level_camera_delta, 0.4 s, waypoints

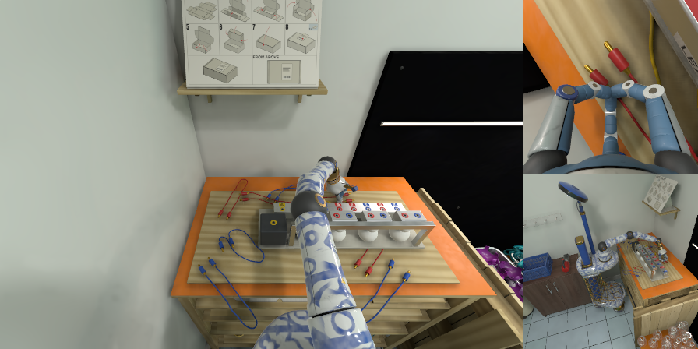R 377 724 702, 47 86 18, -81 50 -30, 0, tips 0 -6 134, 7 4 136, -7 4 136. Base. Head 0 40. Camera 1602, 0 64 76, 100 0 0

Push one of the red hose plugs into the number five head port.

R501476501500500500501t500509494i487493490m513493490 B500500500
